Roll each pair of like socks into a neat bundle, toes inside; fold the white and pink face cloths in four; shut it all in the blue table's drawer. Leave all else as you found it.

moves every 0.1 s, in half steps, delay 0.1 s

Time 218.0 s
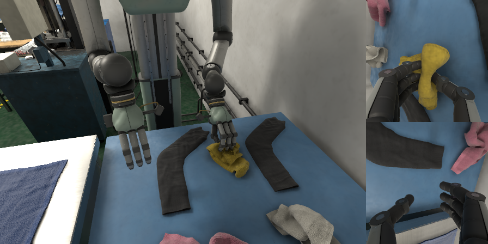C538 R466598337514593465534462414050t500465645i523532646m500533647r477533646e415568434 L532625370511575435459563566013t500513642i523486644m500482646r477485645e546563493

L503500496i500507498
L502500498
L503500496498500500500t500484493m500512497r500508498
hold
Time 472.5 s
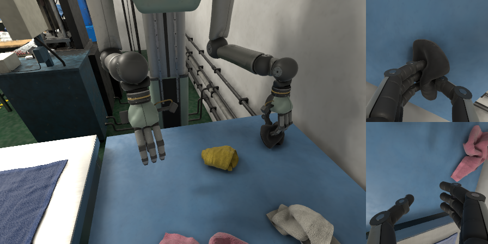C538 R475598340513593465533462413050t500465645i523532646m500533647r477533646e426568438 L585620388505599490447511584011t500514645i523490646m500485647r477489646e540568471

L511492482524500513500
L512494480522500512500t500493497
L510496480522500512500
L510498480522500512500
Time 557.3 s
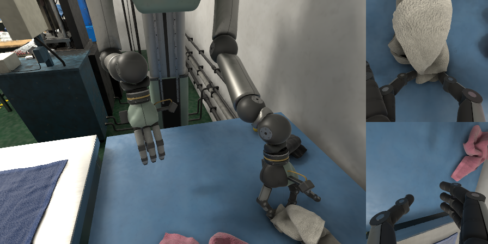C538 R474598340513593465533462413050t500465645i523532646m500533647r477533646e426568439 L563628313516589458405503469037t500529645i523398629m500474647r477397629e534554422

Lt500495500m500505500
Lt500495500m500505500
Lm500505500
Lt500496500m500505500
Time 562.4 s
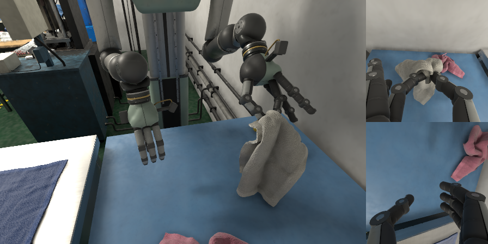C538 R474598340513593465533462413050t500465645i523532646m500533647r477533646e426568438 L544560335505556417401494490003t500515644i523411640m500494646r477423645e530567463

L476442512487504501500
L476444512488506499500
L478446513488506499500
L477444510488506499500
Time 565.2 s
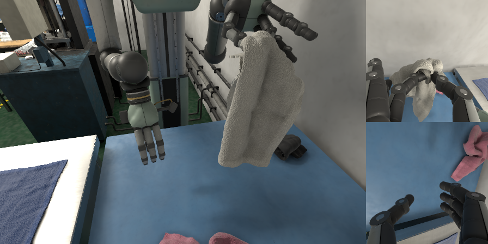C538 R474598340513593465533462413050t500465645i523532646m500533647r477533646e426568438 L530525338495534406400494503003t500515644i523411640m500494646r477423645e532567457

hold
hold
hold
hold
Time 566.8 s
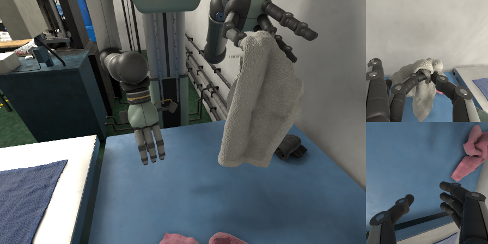C538 R474598340513593465533462413050t500465645i523532646m500533647r477533646e426568438 L530525337495534406400494503003t500515644i523411640m500494646r477423645e532567457

hold
hold
hold
hold
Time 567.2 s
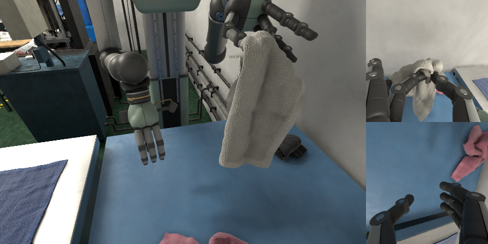C538 R474598340513593465533462413050t500465645i523532646m500533647r477533646e426568438 L530525337495534406400494503003t500515644i523411640m500494646r477423645e532567457

hold
hold
hold
hold
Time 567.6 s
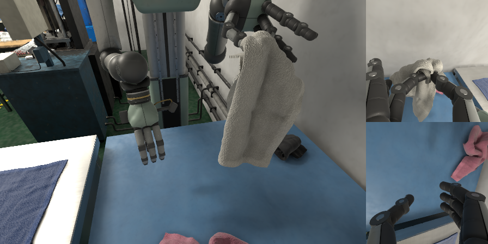C538 R474598340513593465533462413050t500465645i523532646m500533647r477533646e426568438 L530525337495534406400494503003t500515644i523411640m500494646r477423645e532567457

hold
hold
hold
R502498501
R503494497497502497500
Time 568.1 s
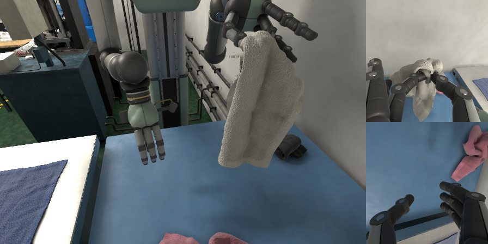C538 R475598340513593465533462413050t500465645i523532646m500533647r477533646e426568438 L530525338495534406400494503003t500515644i523411640m500494646r477423645e532567457

R507488489493506494500
R510484484489508493500
R516478477486510490500
R520472472484512483500e488498484
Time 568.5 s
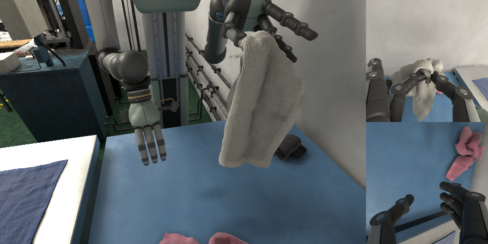C538 R477595336516589458525455415050t500465645i523532646m500533647r477533646e423567437 L530525338495534406400494503003t500515644i523411640m500494646r477423645e532567457

R526466472483512479500e488498484
R531462475484512475500e484498483
R540456475484512469500e480496480
R544452481485510465500e477494479
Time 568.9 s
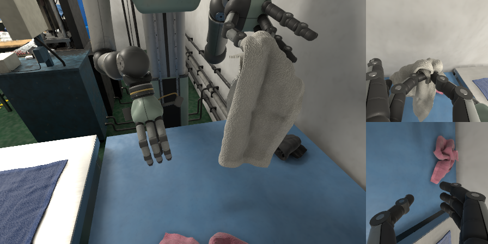C538 R484587330527579445508441419050t500465645i523532646m500533647r477533646e419567433 L530525337495534406400494503003t500515644i523411640m500494646r477423645e532567456

R547450488488510461500e475494477
R547448494492508459500e474492474
R547448502499504456500e474490472
R547450511504500455500e473488470
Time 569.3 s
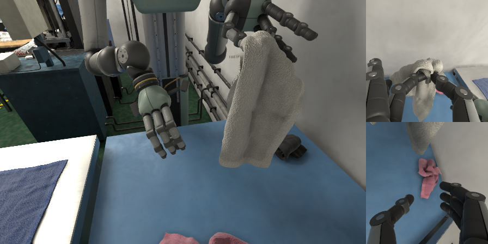C538 R495576328545565439485439423050t500465645i523532646m500533647r477533646e413565427 L530524337495534406400494503003t500515644i523411640m500494646r477423645e532567456

R544454520509498457500e471488469
R540460529515498460500e471486469
R536464537520496464500e471484469
R530472543525494467500e471482469
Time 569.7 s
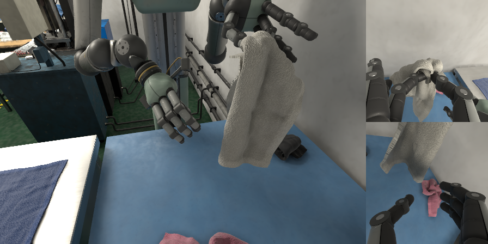C538 R504567334564555447470454417050t500465645i523532646m500533647r477533646e407562421 L530525337495534406400494503003t500515644i523411640m500494646r477423645e532567456

R523478546527492470500e472482472
R519482546530492475500e476484475
R513488545530492481500e478484473
R509492542528494487500e479486478
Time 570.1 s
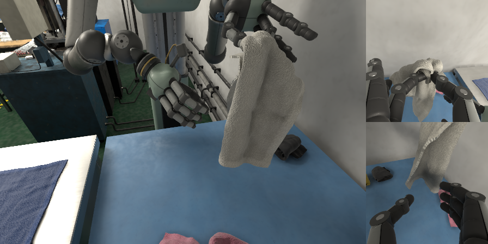C538 R508563343576552462468478408050t500465645i523532646m500533647r477533646e401559416 L530525337495534406400494503003t500515644i523411640m500494646r477423645e532567457

R506496541526494488500e482488483
R501496533523496492500e485488486
R499496527518496494500e489490487
R499498520513498497500e492494490
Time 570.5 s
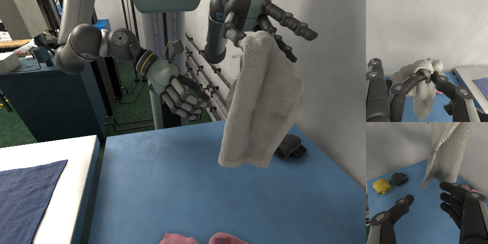C538 R508563351581553473470496405050t500465645i523532646m500533647r477533646e398556414 L530525337495534406400494503003t500515644i523411640m500494646r477423645e532567457

R501500513507498498500
R502498507
hold
hold
hold
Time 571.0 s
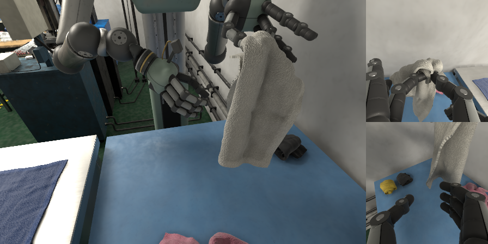C538 R508563352581553475471500404050t500465645i523532646m500533647r477533646e397556413 L530525337495534406400494503003t500515644i523411640m500494646r477423645e532567456

R511508499502504501500t500504500i500497500m500497500r500497500
R520520495502506501500t500506500i500495500m500495500r500495500
R524524494499508502500m500495500
R525522492498508501500t500505500i500496500m500495500r500495500
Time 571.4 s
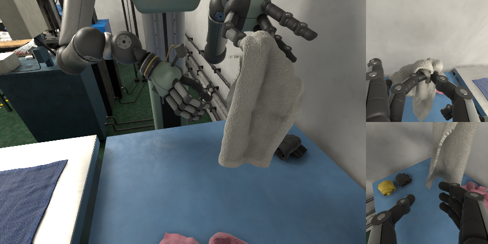C538 R512566351580553473468500405042t500469645i523529646m500529647r477530646e400558414 L530525337495534406400494503003t500515644i523411640m500494646r477423645e532567456

R524522494500508500500t500504499i500499500m500498500r500499500
R524524496500508500500t500510497i500496499m500495499r500496499
R522522494500508500500t500501500i500499500m500499500r500498500
R522522494500508500500
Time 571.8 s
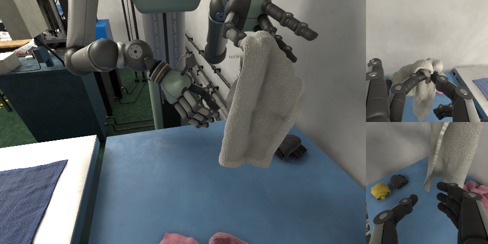C538 R517571349578553468462500407032t500476644i523526646m500525646r477526646e405560417 L530525338495534406400494503003t500515644i523411640m500494646r477423645e532567456

R524522494500508500500
R524522494500508500500
R525520492
R525518490t500499500
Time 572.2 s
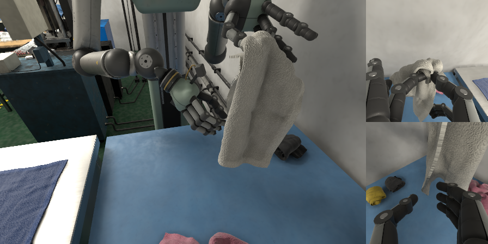C538 R522577347577554465458501409035t500473645i523526646m500526647r477526646e410562419 L530525338495534406400494503003t500515644i523411640m500494646r477423645e532567456

R528516489
R527516491
R525516490
R523516490 L499498504
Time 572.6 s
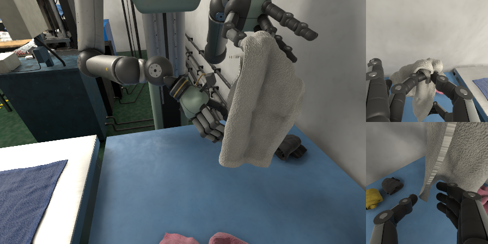C538 R528580344577553465458501409036t500472645i523526646m500526647r477526646e415562418 L530525337495534406400494503003t500515644i523411640m500494646r477423645e532567456

R516510496
hold
hold
hold
hold
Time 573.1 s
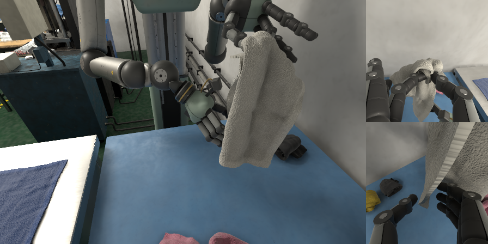C538 R530582343577553465458501409036t500472645i523526646m500526647r477526646e417563417 L530525338495534406400494503003t500515644i523411640m500494646r477423645e532567457

hold
hold
hold
R499498502
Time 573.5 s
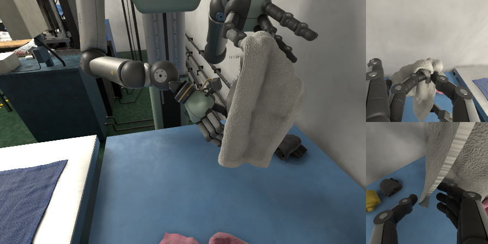C538 R530582343577553465458501409036t500472645i523526646m500526647r477526646e417563417 L530525338495534406400494503003t500515644i523411640m500494646r477423645e532567457

hold
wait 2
Rt500501500
Rt500504500i500497500m500496500r500497500
Rt500505500i500496500m500495500r500496500
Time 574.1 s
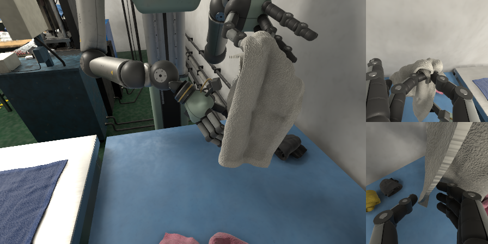C538 R530582343577553465458501409036t500473645i523526646m500526647r477526646e417563417 L530525338495534406400494503003t500515644i523411640m500494646r477423645e532567457

Rt500505500i500496500m500495500r500496500
Rt500505500i500496500m500495500r500496500
Rt500505500i500496500m500495500r500496500
Rt500505500i500496500m500495500r500496500
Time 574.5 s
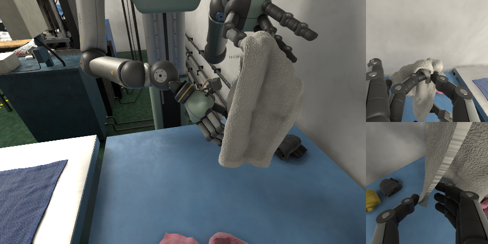C538 R530582343577553465458501409024t500478645i523522646m500520647r477521646e417563417 L530525338495534406400494503003t500515644i523411640m500494646r477423645e532567457

Rt500505500i500496500m500495500r500496500
Rt500505500i500496500m500495500r500496500
Rt500505500i500496500m500495500r500496500
Rt500505500i500496500m500495500r500496500
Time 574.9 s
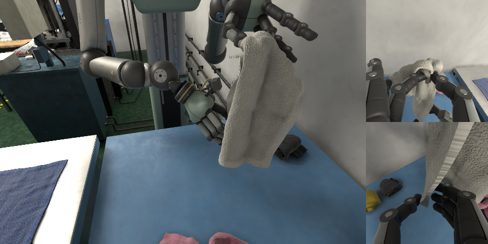C538 R530582343577553465458501409013t500483645i523517646m500514647r477517646e417563417 L530525338495534406400494503003t500515644i523411640m500494646r477423645e532567457

Rt500505500i500496500m500495500r500496500
Rt500505500i500496500m500495500r500496500
Rt500505500i500496500m500495500r500496500
Rt500505500i500496500m500495500r500496500
